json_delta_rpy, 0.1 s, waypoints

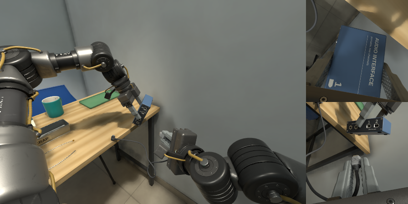R 432 234 867, 49 82 -29, 40 9 91, 15. L 525 428 852, 29 -36 -88, 88 45 11, 75. Camera 124 55 1185, 71 53 -47, 60 -80 0

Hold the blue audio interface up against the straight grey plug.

{"right": {"position": {"x": -0.1, "y": -0.9, "z": -0.7}, "grip": 0.00}, "left": {"position": {"x": -14.6, "y": -19.8, "z": -1.9}, "rotation": {"roll": -5.1, "pitch": 3.3, "yaw": 7.3}, "grip": 0.59}}
